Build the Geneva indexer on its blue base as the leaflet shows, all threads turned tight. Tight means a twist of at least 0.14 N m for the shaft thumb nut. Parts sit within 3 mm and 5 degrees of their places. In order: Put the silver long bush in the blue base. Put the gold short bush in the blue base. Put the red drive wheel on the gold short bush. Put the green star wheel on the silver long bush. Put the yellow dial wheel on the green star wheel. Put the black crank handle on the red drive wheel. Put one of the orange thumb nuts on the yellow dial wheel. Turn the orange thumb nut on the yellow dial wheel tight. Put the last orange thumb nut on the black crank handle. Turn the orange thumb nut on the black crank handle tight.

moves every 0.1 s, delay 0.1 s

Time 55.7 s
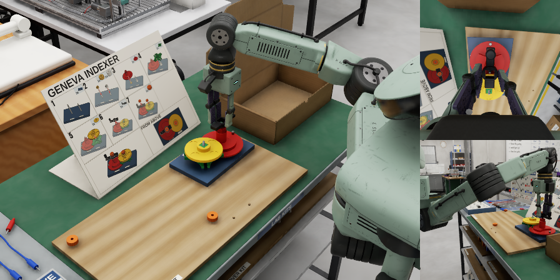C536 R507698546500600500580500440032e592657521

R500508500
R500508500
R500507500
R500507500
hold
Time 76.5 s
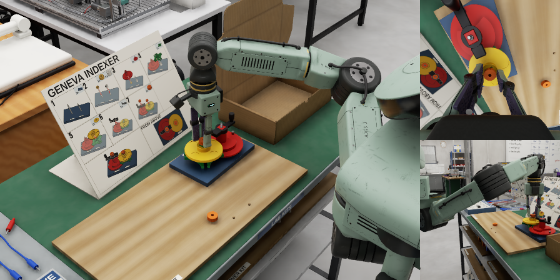C536 R496703531500600501545500411030e584658523

R500500501500496500500
R500500500500477500500
R500500500499456500500e498515507
R500500500499446500500
R500500500500445500500e496516507
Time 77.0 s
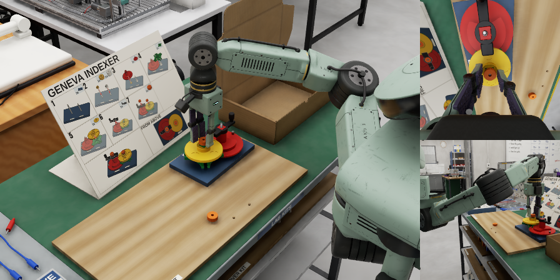C536 R496703531500600500578500438030e584661524

R500500500500446500500
R500500500500446500500e495514506
R500501500500446500500e499502501
R500500500501446500500e499499500
R500499500501445500500e498503501
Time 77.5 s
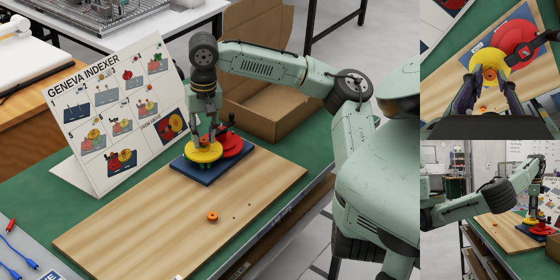C536 R496703531500600500590500544030e582668527

R499500500500445500500e499500500
R500501500500445499500e499501500
R501500500500446500500e501497499
R500500500500446500500e500499500
R500499500500446500500e500497499
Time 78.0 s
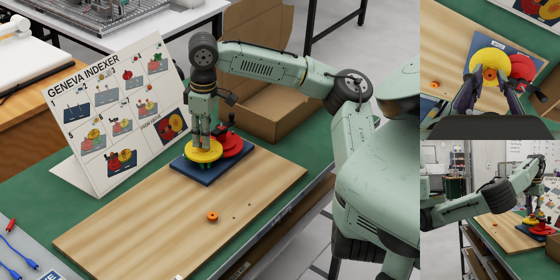C536 R496703531500600500508500600030e582668527

R500500500500445500500e501498499
R500500500500445500500
R500500500500445500500e500500500
R500501500500445500500e500497499
R500500500500446500500e501498499
